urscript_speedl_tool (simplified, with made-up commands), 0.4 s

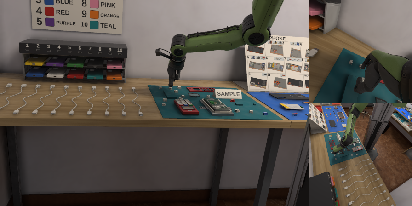R 94 328 1259, -3 100 1, 7 -1 100, 18, tips 17 24 106, 17 69 108, 6 44 75, -10 40 66. Base. Camera 355, 2 31 95, 100 -7 0

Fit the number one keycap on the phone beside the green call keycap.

speedl(in_tool([0.077, 0.087, 0.018, -0.05, 0.05, -0.31]), a=5)
rq_move(218)
set_thumb([0.005, 0.015, 0.003])
set_index([0.000, -0.008, 0.002])
set_middle([0.000, 0.000, 0.002])
set_ring([0.000, 0.002, -0.001])
set_base([0.000, 0.000, 0.000])
